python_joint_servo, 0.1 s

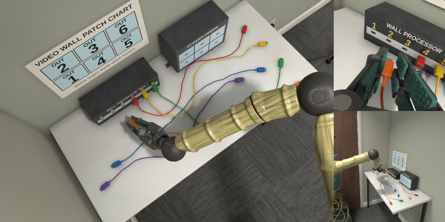R joints 116 21 49 109 24 46 113, 861 57 90, 83 29 -48, 33 -94 0, 19. Torso joints 528. Base. Camera 478 51 1185, 31 -11 -94, -54 -84 -8
arm.servo_j([2.023, 0.368, 0.858, 1.905, 0.419, 0.804, 1.972])
arm.gripper.move(0.019)
torso.move(0.528)
base.move(0.000, 0.000, 0.000)

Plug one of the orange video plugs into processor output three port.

arm.servo_j([2.013, 0.307, 0.859, 1.836, 0.517, 0.903, 2.002])
arm.gripper.move(0.000)
